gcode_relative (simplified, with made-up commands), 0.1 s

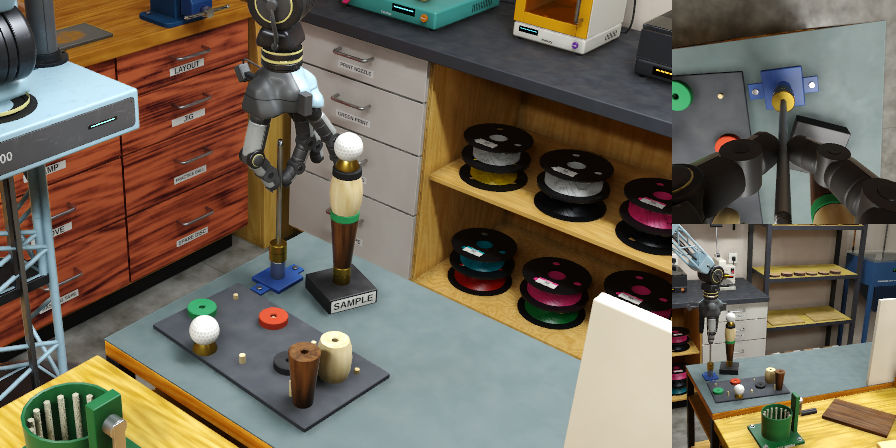R 594 149 1071, 0 0 -100, 19 98 0, 2, tips 0 -14 176, 30 96 176, 0 11 178, -30 99 175. Base. Camera 1508 -875 1760, -54 69 -49, 77 63 4

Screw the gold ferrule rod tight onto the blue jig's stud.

G91 G1 X0.3 Y0.0 Z-0.1 A0.0 B0.0 C-2.3 S0.0
M100 (ring) 0.0 -1.1 0.2
